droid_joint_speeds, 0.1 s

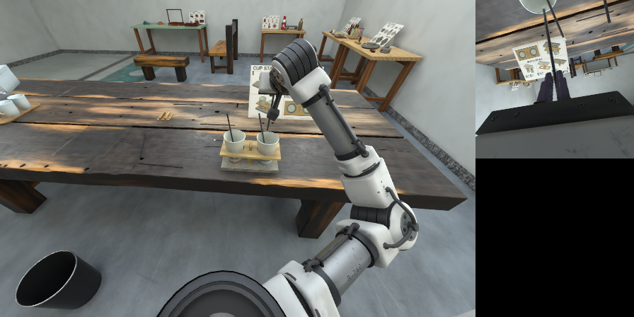R joints 76 83 -48 114 59 -92 39, 754 -246 341, 79 -23 -57, 28 96 0, 9. Torso joints 546. Base. Camera 251 -18 563, 71 -15 -69, -21 -98 0

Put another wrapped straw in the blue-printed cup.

[0.14, -0.32, -0.35, 0.17, -0.21, 0.18, 0.04, 1.00, 0.003, 0.000, 0.000, 0.00]
